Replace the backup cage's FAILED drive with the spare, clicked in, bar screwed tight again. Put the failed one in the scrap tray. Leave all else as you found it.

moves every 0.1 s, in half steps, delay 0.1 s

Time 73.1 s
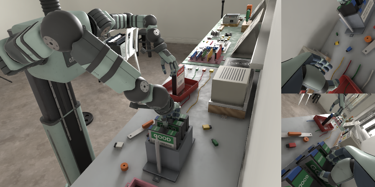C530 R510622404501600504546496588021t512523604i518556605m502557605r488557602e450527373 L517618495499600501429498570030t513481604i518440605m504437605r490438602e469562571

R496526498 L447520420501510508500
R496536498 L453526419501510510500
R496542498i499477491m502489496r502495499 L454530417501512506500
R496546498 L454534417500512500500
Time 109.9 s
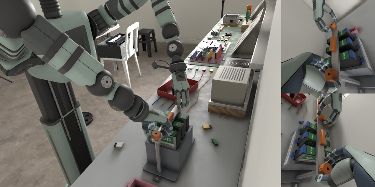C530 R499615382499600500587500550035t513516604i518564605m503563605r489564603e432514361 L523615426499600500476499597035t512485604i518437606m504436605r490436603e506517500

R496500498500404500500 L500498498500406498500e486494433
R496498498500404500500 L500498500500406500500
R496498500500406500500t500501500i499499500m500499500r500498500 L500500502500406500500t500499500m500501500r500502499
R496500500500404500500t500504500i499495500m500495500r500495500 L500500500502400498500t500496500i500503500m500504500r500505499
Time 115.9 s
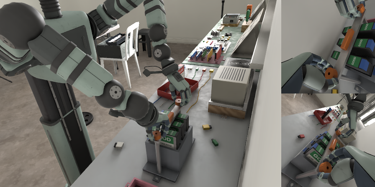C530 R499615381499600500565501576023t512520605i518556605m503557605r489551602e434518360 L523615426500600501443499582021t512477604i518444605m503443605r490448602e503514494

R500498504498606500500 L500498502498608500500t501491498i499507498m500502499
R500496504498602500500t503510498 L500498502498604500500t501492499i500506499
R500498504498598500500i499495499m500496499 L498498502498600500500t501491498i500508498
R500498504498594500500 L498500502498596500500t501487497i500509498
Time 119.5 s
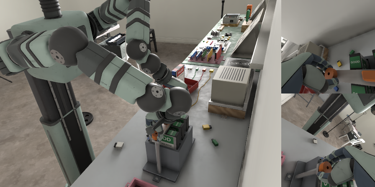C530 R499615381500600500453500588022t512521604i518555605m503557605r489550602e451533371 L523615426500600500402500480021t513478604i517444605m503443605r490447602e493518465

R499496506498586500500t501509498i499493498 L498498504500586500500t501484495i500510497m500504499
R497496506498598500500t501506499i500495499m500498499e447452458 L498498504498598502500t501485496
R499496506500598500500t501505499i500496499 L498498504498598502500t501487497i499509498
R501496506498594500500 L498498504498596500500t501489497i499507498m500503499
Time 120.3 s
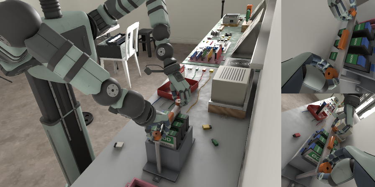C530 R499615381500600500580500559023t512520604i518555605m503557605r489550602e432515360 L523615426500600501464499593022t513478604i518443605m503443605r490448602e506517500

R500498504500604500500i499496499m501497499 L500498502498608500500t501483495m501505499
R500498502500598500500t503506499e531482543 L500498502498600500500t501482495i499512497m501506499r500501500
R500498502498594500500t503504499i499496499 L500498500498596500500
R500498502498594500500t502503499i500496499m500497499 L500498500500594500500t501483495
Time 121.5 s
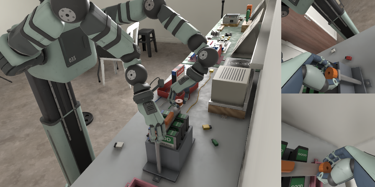C530 R500615381500600500545500411025t513520604i518557606m503559606r489550602e451513391 L523615426500600500598500519025t513479604i518441606m504442606r490449602e505533475

R496500502502406500500t500497500i500503500m500503500r500504500 L496498498500406498500t500503500i500497500m500497500r500496500
R496500502502404500500t500495500i499506499m500505499r500507500 L498498498500404500500t500505500i500495500m500495499r500493500e511470575
R496498502502404500500t500496500m500504499r500510500 L498498500500404500500r500490500
R496498500502404498500i500503500m500502500r500509500 L498496500500404500500i500498500m500498500
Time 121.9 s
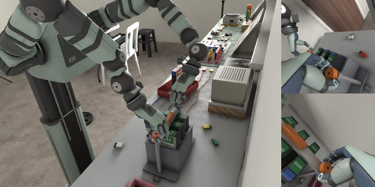C530 R499615382499600500594501467033t513517604i518562605m503563606r489556602e438510370 L523615426500600500557500582032t513482604i518438606m504438605r490443602e507523494

R496498500502400498500t499499500 L496496498500402500500
R496500500502396500500m500499500 L498498500500396498500
R496500498502392500500 L500498500500394498500
R496500498502394498500 L500500502502396500500e489484475
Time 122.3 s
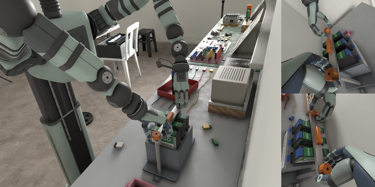C530 R499615382499600500595501532036t513515604i518564606m503564606r489563602e432513361 L523615426500600500494500600035t513484604i518437606m504437606r490437602e506519500

R496500498502398498500 L500500500502400500500
R498500498500404500500 L500498500500404498500
R496500498500406500500 L500498500500406498500
R496498500502406500500t500501500i500498500m500499500r500499500 L500498500500404500500t500499500i500502499m500502499r500501500
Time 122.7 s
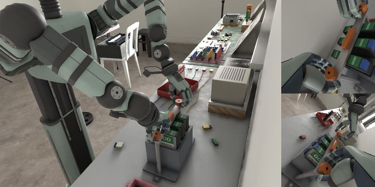C530 R499615381500600500536500593036t512515604i518564606m503563605r489563602e440522363 L523615427500600500421500561035t513484604i518437606m504437606r490437602e501514485

R496498500502402500500t500505500i500495500m500495500r500496500 L500500500502400500500t500495500i500506499m500505499r500505500
R496500500500398500500i500494500r500495500 L500500500502398498500i500506500m500506500
R496500500500418500500t500505500i500494500m500495500r500495500 L498500500502416498500r500505500
R498498502500450500500t500504500i500495500m500495500r500495500 L498500502500446500500t500501500i500504500m500504500r500505500e487528457
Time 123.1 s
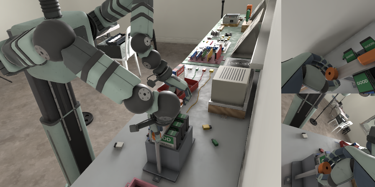C530 R499615381500600500471500596029t513518604i518560606m503560605r489560602e449531369 L523615426500600500400500500027t513481604i518441605m504441605r490440602e495517468

R498498504498494500500t500502500m500499500 L498498502500492500500t501496499i500502499m500501499r500505500
R496498504498534502500t501517495i499490497m500495498r500494500 L496500502500534500500t502478494i500511497m500505498
R496498504500566500500t503531487i499482493m501492496 L496500502500564500500t504464485i499519493m500509496
R496498504500584500500t504535484i499480492m501490496 L498498504500582500500t505461480i499523490m500511495
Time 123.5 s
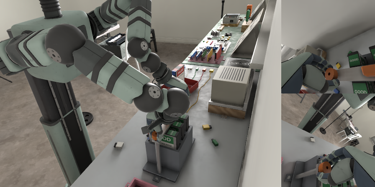C530 R499615381500600500468500595022t513521604i518555605m503557605r489554602e448530369 L523615426500600500400500496022t513478604i518443605m504444605r490446602e495517469

R499496506498590500500t504533485m501489496e451460461 L498498504498588500500t505463481e541486592
R499496508498592500500t505530487i498482493r500498500 L498498504498590502500t504464482i500524490m501512495r500503500
R499496508500592500500t505527489i498484494m500490497 L498498504498592502500t504468485i500523491m501511496
R501496508500592500500t505524491i498486495m500491497 L498498502498592500500t503471487i498520493m501511497
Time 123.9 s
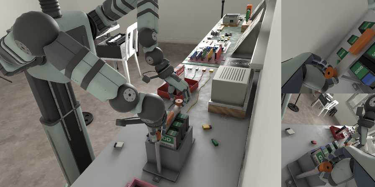C530 R498615381500600500535500594020t511523604i518554605m504557605r489551602e437521361 L523615426500600501419499559019t512476604i522445605m503444604r490448602e503515489

R501496506498592500500t505520493i499489496m500493498 L498496500498592500500t503475490i494515495m500509498
R501496506498592500500t504516495i498491497m500495498 L500496502498594500500t502479493i499513496m501507498
R501496506500592500500t504513497i499492498m500495499 L500498502498592500500t501483495i500512497m501506498
R500496504500592500500t504512497i499493498 L500498500498592500500t500486496i499510497m501505498
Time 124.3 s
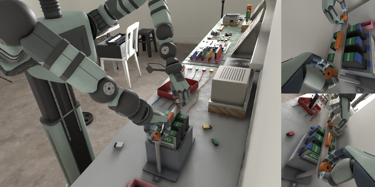C530 R499615381500600500583501556021t511522604i518555605m503557605r489550602e432516360 L523615426500600501467499595020t513477604i518443605m502444605r490449602e505517499

R500498504498592500500t505513497 L500498500498594500500t500488497i499509498
R500498502498592500500t506513497 L500498502500592500500
R500496500498576500500t508514496m501494498 L498498502500576500500t499485496i499510497
R500496500498558500500t509515496i499492498 L498498500500556500500t497484495i499513496m501506498
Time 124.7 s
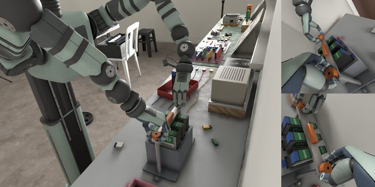C530 R499615382500600500600500490022t509522604i518555605m503557606r489550602e435511367 L523615427500600500536500593021t515477604i519443606m503444605r490449602e507522496

R498496498498534500500 L496498500500532500500t496485495
R496498496500514498500t505516496i499493498m500492497 L496498500500512500500
Rt501513496m500491497
Rt499510497r501499500
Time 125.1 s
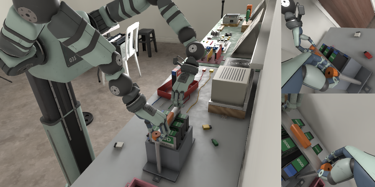C530 R500615383501600501593500463016t516526604i518552605m503558606r489550602e440509374 L523615427500600500560501580020t516477604i519443606m503444605r490449602e507524491

Rt498508498i499495499 Lt495485495
R495498494498512502500i499496499m500492497e509506505 L496498500500512498500
R495498493498526502500t498507498r500498499 L496496500500526498500t494485495
R495498493498532502500i499497499m500493498 L496496500500532500500
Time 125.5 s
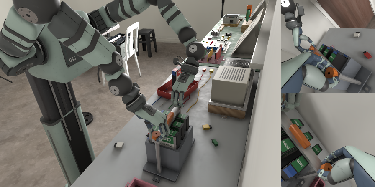C530 R500615383500600501591500457017t515525604i518552605m503558606r490551602e442510376 L523615427500600500565500576020t515477604i519443605m503444605r490449602e507525489

R495498493498532500500t499506498i500498499m500494498 L496496500500532500500
R493498493498522500500t500508498i500498499m500492497r501497499 L496496500500520500500
Rt502509498m500491497 L496496500502508500500
Ri499499500 Lt493485495
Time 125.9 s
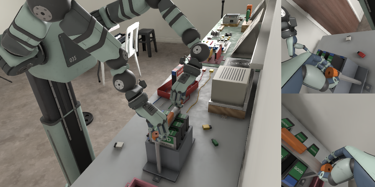C530 R500615383501600501582500442018t512523604i518551605m503558606r489551602e444510380 L523615426500600500577501563020t515476604i518443606m503444605r490449602e507526486

hold
L496496500500502498500
Rm500493498 L496498500500520498500t492485495
Rt502509498r500497499 L496498500500542500500
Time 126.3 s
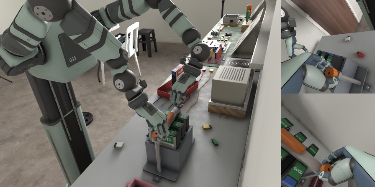C530 R500615383501600500582500442019t513523604i518552605m503558606r490551602e444510380 L523615426500600500579500561020t515476604i518443606m503444605r490449602e507527484

Rt502508498 L496498500500552500500
Rt502507499m500493498 L496498500500550500500t491486495
Ri500498500 L496496500500534500500
Rt501507499i500499500
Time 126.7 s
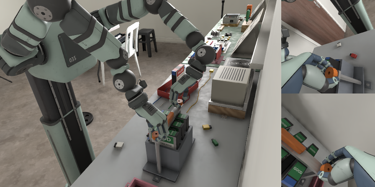C530 R500615383501600500581500442019t513523604i518552605m504558606r490551602e444510380 L524615426500600500595500531020t515477604i518442606m502445605r490449602e506532477

Rt501506499m500494498
Rt501505499i500500499r500499500
Rt500503499m500495498
Rt500502500 L496498502500514500500
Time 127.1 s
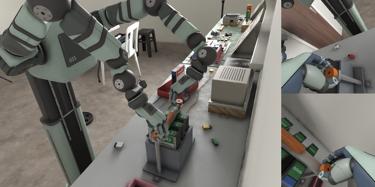C530 R500615382501600500581500442020t513522605i518553605m504558606r490550602e444510380 L524615426500600500596500529020t515477604i518442606m502445605r490449602e505532477

Rt500503499 L496498502500528500500
Rt500508498i499497499m499492497r500498499 L496498500500534500500
Rt500511497i499495499 L496498502500532500500
Rt500513497i499494499m500491497 L496498502500522498500
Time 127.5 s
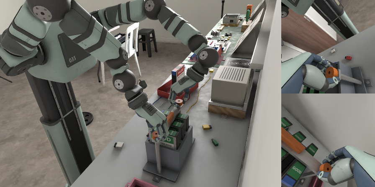C530 R500615382501600500581500442020t514522605i518553605m503558606r490549602e444510380 L524615426499600500599501511020t516477604i518442606m502445605r490449602e505534474

Rt500514496
Rt500513496
Rt499511497i500495499m500493498
Rt499509498i500496499m500494498 Lt495488497i499513497m501503499
Rt500504499i500498499m500497499 Lt498495499i500505499m501501500
Rt500499500i499500500m501500500r500501500 Lt501500500i500499500m500499500
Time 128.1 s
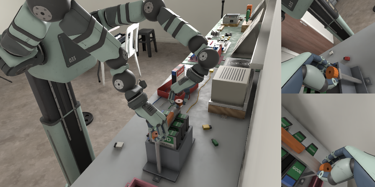C530 R500615382501600500581499442020t514523604i518553605m503558606r489549601e444510380 L524615426500600499600500504020t511477604i518441606m503446605r490449602e504535471

Ri499501500m500501500 Lt500501500r500499500
Rr500502500 Lm500499500r500498500
Rt500499500i500501500m500501500 Lt499501500i500500499m500499500
Rt499498500i500502500m500502500r500503500 Lt500502500i500498500m500497500r500497500
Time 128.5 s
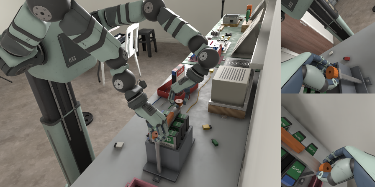C530 R500615382501600500581499442023t515521605i518555606m503559606r489550601e444510380 L524615426500600500600500504024t511479604i518440606m502444605r490448602e504535471

Rt499494500i500507500m500505500r500507500 Lt500506500i500494500m501493500r500493500
Rt499491500i499513499m500508499r500511501 Lt501511500i500492500m501488500r500487500
Rt499490500i499517498m500510499r500515501 Lt501511500i500492500m501488500
Rt499493500i500509499m500506499r500512500 Lt501507500i500496500m501493500r500489500
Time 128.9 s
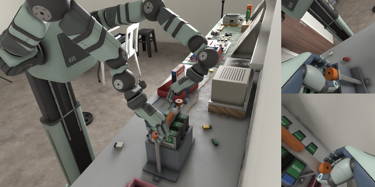C530 R500615382500600500581500442041t513513605i517567605m503567605r489561602e444510380 L523615426500600500600500504042t512487604i518432606m503433605r490437602e504536472

Ri500503500r500509500
Ri500498501
hold
hold
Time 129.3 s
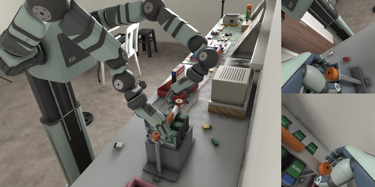C530 R500615382500600500581500442047t513510605i517570605m503569605r489569602e444510380 L523615426500600500600500504047t512490604i518431606m504431605r490431602e504536472

R498498500500498500500
L496498502500498500500
hold
R498498502500502500500 L498498502500500500500
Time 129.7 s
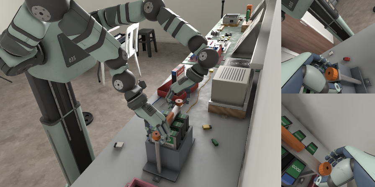C530 R500615382500600500582500442047t513510605i517569605m503569605r489570602e444510379 L523615426500600500600500505047t512490604i518431606m504431605r490431602e504535472

R498490502 L498490502500502500500
R498478500 L496478502
R494456499500494498500 L496456504500496498500
R488436497498488496500 L495436509498488496500
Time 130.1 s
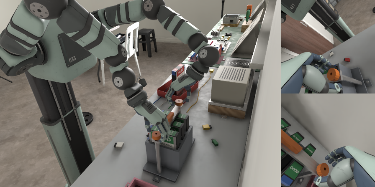C530 R500610381500600500582500443047t513510605i517569605m503569605r489570602e441506379 L524610427500600500600500505047t512490604i518431606m504431605r490431602e504531473

R477442495495476493500 L490442517495476494500
R469460491495462489500 L487462528493464493500
R464474488492456487500 L489476531491456493500e495442565
R466480486490454487500 L491482529489454493500
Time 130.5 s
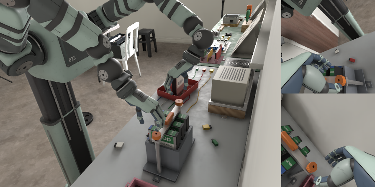C530 R494600379509600496593491466047t513510605i517569605m503569605r489570602e427500370 L522601432506600496595496530047t512490604i518431606m504431605r490431602e502516484

R466482488488454487500 L491482529487456491500
R466480488488454487500 L491482531487456491500
R464480488487456489500 L489482531487456493500
R464480488485456490500 L487482532485454496500
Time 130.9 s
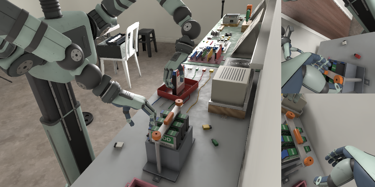C530 R487596376520598492598480500047t513510605i517569605m503569605r489570602e409503356 L521597438515598489579495561047t512490604i518431606m504431605r490431602e499506499

R467482490485458490500e420534453 L489482531485456496500
R471484491485462492500e432532465 L492484533485458496500
R479488492489472495500 L491484529484460498500
R487492495492482497500 L493486525486464498500
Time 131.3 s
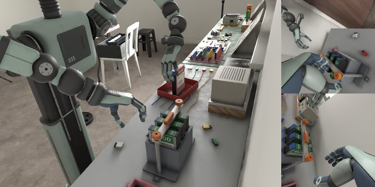C530 R481593373528595489593476529047t513510605i517569605m503569605r489570602e393509348 L519594444522596484555502584047t512490604i518431606m504431605r490431602e494501515

L496490521490474497500
R498498500498498500500 L498494514492484499500
L497496506496492500500
hold
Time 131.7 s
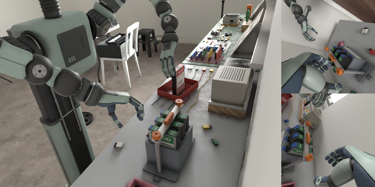C530 R481592373529595488591476533047t513510605i517569605m503569605r489570602e392510348 L518592447525595481543507590047t512490604i518431606m504431605r490431602e492501521

hold
hold
hold
hold
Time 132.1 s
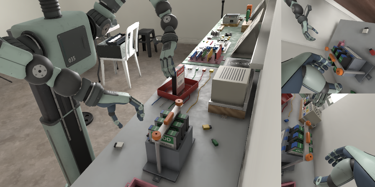C530 R481592373529595488591476532047t513510605i517569605m503569605r489570602e392510348 L518592447525595481543506590047t512490604i518431606m504431605r490431602e492501521

hold
hold
hold
hold
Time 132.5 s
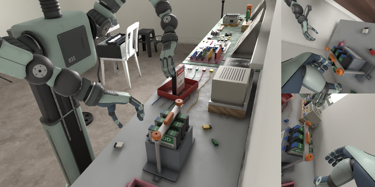C530 R481592373529595488592476532047t513510605i517569605m503569605r489570602e392510348 L518592447525595481543506590047t512490604i518431606m504431605r490431602e492501521

hold
hold
hold
hold
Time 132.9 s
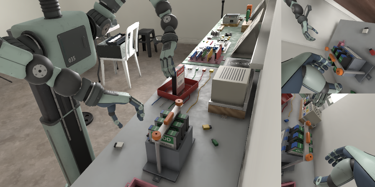C530 R481592373529595488592476532047t513510605i517569605m503569605r489570602e392510348 L518592447525595481543506590047t512490604i518431606m504431605r490431602e492501521

done
